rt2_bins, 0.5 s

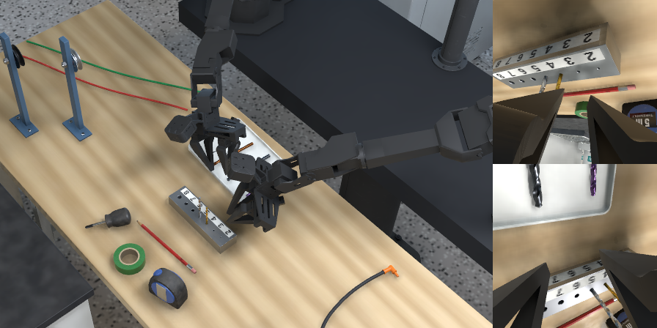R 511 -50 75, 19 41 -89, -21 90 38, 39. L 571 60 78, 51 -44 -74, 65 76 0, 19. Camera 1212 763 1383, -44 -46 -77, -75 66 3

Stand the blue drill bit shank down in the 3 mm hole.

0 73 138 121 82 148 87 178 125 135 129 127 130 128 170
